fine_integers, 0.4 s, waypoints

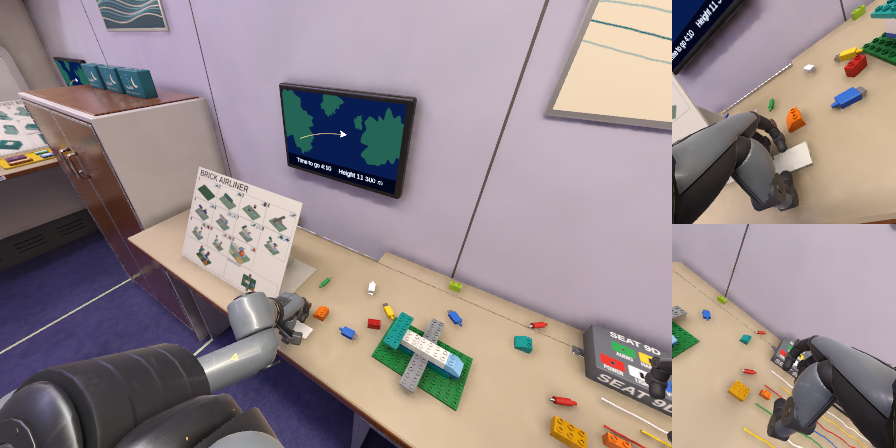R 517 -140 982, 0 0 -100, 98 18 0, 25, tips 17 18 107, 27 75 109, 6 44 75, -13 40 66. L 338 430 780, 6 1 -100, -90 -43 -6, 15, tips 17 -22 107, 26 -65 109, 6 -44 74, -13 -40 66. Base. Head 45 35. Camera 111 61 1393, 58 58 -57, 71 -71 0
51728,-14021,98244,20142,24046,-1,2536,1726,1758,10719,2656,7509,10883,560,4379,7495,-1312,4039,6646,33840,42975,77979,-26207,16552,-703,1537,1705,-2236,10721,2558,-6485,10915,560,-4360,7408,-1313,-4031,6600,0,0,0,7849,6109

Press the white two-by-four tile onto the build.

51814,-13951,98209,20142,24048,-24,2585,1696,1787,10693,2699,7510,10879,560,4393,7513,-1316,4039,6656,33954,43116,78011,-26207,16512,-712,0,1725,-2611,10642,2463,-5940,10623,560,-4361,6976,-1315,-4032,6169,-5,0,2,7845,6109
